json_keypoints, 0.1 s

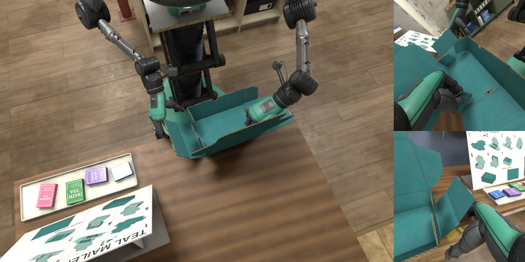R 364 -157 839, 31 47 -83, 81 -58 -2, 96, tips 15 -10 124, 21 99 126, 4 103 126, -13 104 122, -27 99 105. L 450 104 852, 6 -1 -100, -5 100 -1, 0, tips 17 -40 123, 21 -53 126, 4 -50 124, -12 -46 120, -26 -48 109. Base. Camera 700 -198 1598, -35 12 -93, 32 95 1
{"right": {"points": [326.3, -213.6, 938.5, 316.4, -123.5, 840.8, 410.8, -190.8, 838.0], "thumb": [14.9, -9.6, 123.5], "index": [20.7, 99.1, 126.2], "middle": [4.0, 103.4, 125.5], "ring": [-12.8, 104.1, 121.7], "little": [-27.3, 99.2, 105.0]}, "left": {"points": [443.1, 105.5, 971.8, 449.9, 114.4, 851.9, 450.9, 94.5, 852.1], "thumb": [17.4, -40.0, 122.9], "index": [21.5, -52.7, 126.0], "middle": [4.0, -49.7, 123.7], "ring": [-11.6, -45.6, 120.2], "little": [-26.4, -48.1, 108.7]}, "base": [0.0, 0.0, 0.000]}

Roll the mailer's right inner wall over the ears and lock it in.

{"right": {"points": [326.7, -213.6, 938.3, 316.7, -123.5, 840.6, 411.2, -190.8, 837.8], "thumb": [15.0, -9.3, 123.5], "index": [20.9, 103.0, 125.3], "middle": [4.1, 103.2, 125.4], "little": [-27.8, 101.9, 103.6]}, "left": {"points": [443.2, 102.8, 968.5, 449.4, 112.5, 848.6, 450.0, 92.3, 848.7], "thumb": [15.8, -68.0, 107.9], "index": [18.7, -28.4, 113.3], "middle": [4.4, -46.9, 122.2], "ring": [-11.1, -43.9, 119.6], "little": [-27.0, -48.5, 108.6]}, "base": [0.0, 0.1, 0.000]}
